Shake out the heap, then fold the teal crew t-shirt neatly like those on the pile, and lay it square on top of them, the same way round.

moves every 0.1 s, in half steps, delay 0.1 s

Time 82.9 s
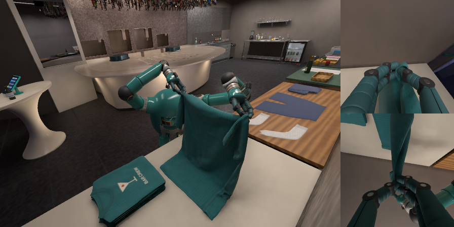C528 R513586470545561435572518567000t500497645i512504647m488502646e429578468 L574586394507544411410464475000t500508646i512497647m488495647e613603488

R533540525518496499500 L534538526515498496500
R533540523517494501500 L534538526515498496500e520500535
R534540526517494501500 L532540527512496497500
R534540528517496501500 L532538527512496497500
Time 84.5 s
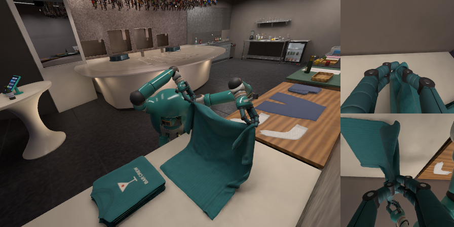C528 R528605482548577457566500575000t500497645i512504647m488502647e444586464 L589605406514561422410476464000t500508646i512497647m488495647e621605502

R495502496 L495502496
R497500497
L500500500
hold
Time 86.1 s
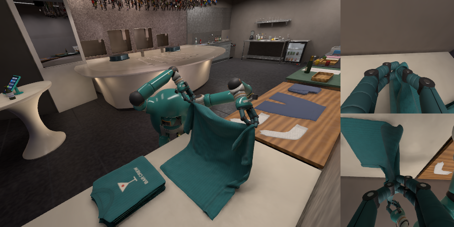C528 R527605481548577457566500575000t500497645i512504647m488502647e443586464 L588605405514562422410476464000t500508646i512497647m488495647e621605502

hold
hold
hold
hold
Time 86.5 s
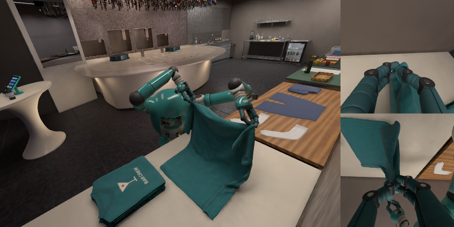C528 R527605481548577457566500575000t500497645i512504647m488502647e443586464 L588605405514562422410476464000t500508646i512497647m488495647e621605502

hold
hold
hold
hold
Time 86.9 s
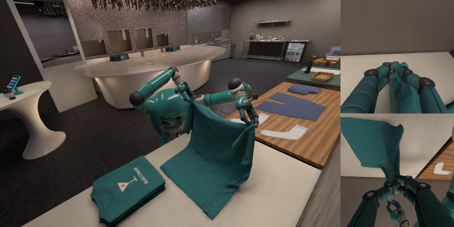C528 R527605481548577457566500575000t500497645i512504647m488502647e443586464 L588605405514562422410476464000t500508646i512497647m488495647e621605502

hold
hold
hold
hold
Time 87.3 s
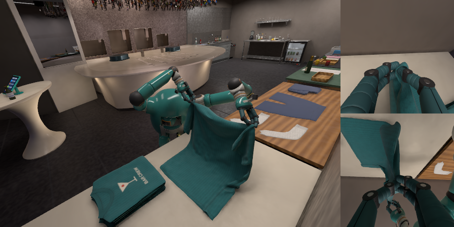C528 R527605481548577457566500575000t500497645i512504647m488502647e443586464 L588605405514562422410476464000t500508646i512497647m488495647e621605502

hold
hold
hold
hold
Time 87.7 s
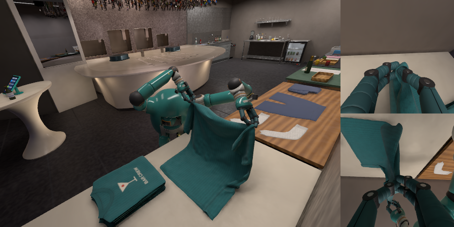C528 R527605481548577457566500575000t500497645i512504647m488502647e443586464 L588605405514562422410476464000t500508646i512497647m488495647e621605502

hold
L498500499
R498500499 L496500498 B500500501
R496500498500502500500 L493500495 B500500502
R495500498 L490500493500502500500 B499501504
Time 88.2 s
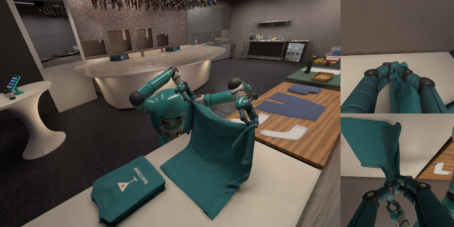C528 R527605481548577457566500575000t500497645i512504647m488502647e443586463 L588605405515562423410476464000t500508646i512497647m488495647e621605501

R493500497500502500500 L487500490 B499501506
R491500496500504500500 L485498489500504500500 B499501507
R488500493 L481500487 B499501508
R486500492500504500500 L476500485500504500500 B499501509
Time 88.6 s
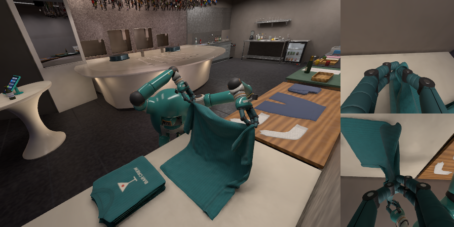C528 R527605481548576457567500575000t500497645i512504647m488502647e444586463 L588605405514562423410476464000t500508646i512497647m488495647e621605501

R485500494500504500500 L473500482500504500500 B499501511
R485498494500504500500 L471500481500506500500 B499502513
R483498490500506500500 L468500479500506500500 B498502514
R481500489502506501500 L467500477497506501500 B498502515
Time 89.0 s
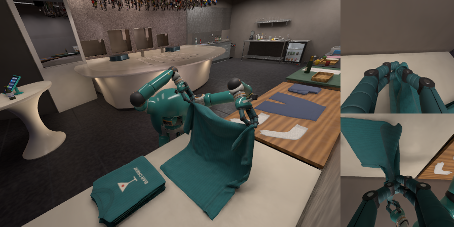C528 R527605481548576457566500575000t500497645i512504647m488502647e445586461 L588605405514562423410476464000t500508646i512497647m488495647e621605501

R478500490502506501500 L463498475498506499500 B498502516
R477500488500508500500 L459498473500506500500 B498503517
R478500486500508500500 L456500470500508500500 B498503518
R477500488500508500500 L456502470500508500500e480494467 B498503519
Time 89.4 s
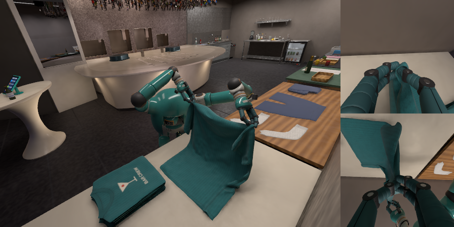C528 R527605481548577457566500575000t500497645i512504647m488502647e448587459 L588605405514562423410476464000t500508646i512497647m488495647e621606501

R473500486500508500500 L453500468500508500500 B498502520
R472500485500508500500 L448500469500508500500 B497503521
R472500485500510500500 L447502466500508500500 B497503522
R473498486500510500500 L449500467498510499500 B497503522
